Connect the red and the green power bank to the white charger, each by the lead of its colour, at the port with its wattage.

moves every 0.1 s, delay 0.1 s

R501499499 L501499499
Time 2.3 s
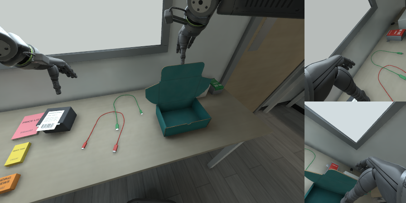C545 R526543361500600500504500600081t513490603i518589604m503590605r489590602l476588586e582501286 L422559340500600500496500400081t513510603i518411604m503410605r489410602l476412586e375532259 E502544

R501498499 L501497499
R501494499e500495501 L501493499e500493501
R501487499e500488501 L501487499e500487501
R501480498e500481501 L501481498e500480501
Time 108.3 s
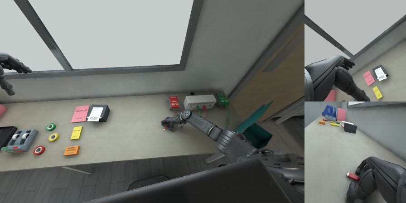C552 R524693344474591467421500562015t514520591i514559591m505537563r492534556l482533550e577612289 L399557321500600500520500402081t513510603i518411604m503410605r489410602l476412586e373530230 E488552

hold
Ri500495500
Ri500495500
Rt500501500i500495500
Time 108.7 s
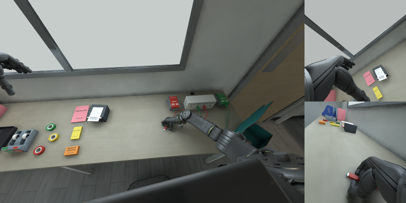C552 R524693344474591467421500562008t514525591i515554592m505536563r492534556l482533550e577612289 L399557321500600500520500402081t513510603i518411604m503410605r489410602l476412586e373530230 E488552

R501499500t500502500i500495500
Rt500503500i500495500
Rt500503500i501495500
Rt501502499i501496498
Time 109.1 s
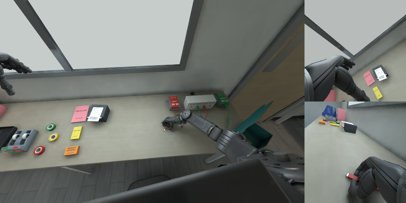C552 R524693344474591467421500562004t514526591i515549592m505536563r492534556l482533550e577612289 L399557321500600500520500402081t513510603i518411604m503410605r489410602l476412586e373530230 E488552

Rt502514492i503486490m500500498r500500498l500500498
Rt503523483i505479481m500500497
Rt504526480i506476478r500500497
Rt504527479i506475477m501500497l501500498
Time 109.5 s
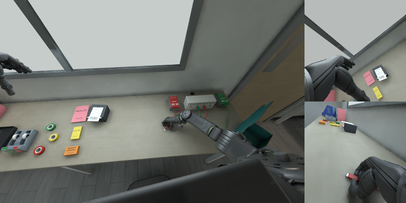C552 R524693344474591467421500562002t515527590i516548592m505537560r492534554l482533549e577612289 L399557321500600500520500402081t513510603i518411604m503410605r489410602l476412586e373530230 E488552

Rr500500498
Rt504527479m500500497r500500498l501500498
R501498499i507474476r499500498l500500498
R503492501500503500500
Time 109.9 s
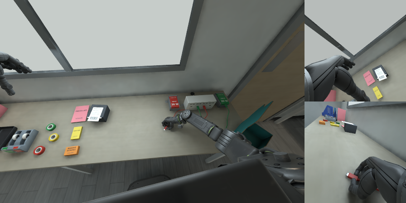C552 R524693344474591467421500562002t515529591i515549592m505537557r492534552l483533546e577612289 L399557321500600500520500402081t513510603i518411604m503410605r489410602l476412586e373530230 E488552

R505485503500507499500m500500497r500500498l500500498
R508482506500515499500
R510484508500524499500r500501498
R511488508500530499500
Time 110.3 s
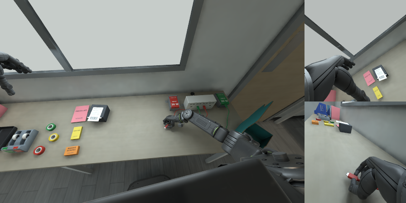C552 R526688346471591470429501571002t515529591i515549592m505537554r492533550l482533544e582610287 L399558321500600500520500402081t513510603i518411604m503410605r489410602l476412586e373530230 E488552

R511490508501532500500m500501499r500501498l500501499
R510491508501532500500
R508491508500532501500
R508492508500533501500
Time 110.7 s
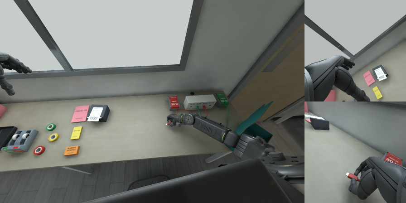C552 R530685350463592484462501592002t515529591i515549592m505537553r492535548l482534543e591608282 L399557321500600500520500402081t513510603i518411604m503410605r489410602l476412586e373530230 E488552

R509493509500533500500m500500499r499501499l500501499
R511494509500534499500
R512495509500534499500
R512497509500534499500
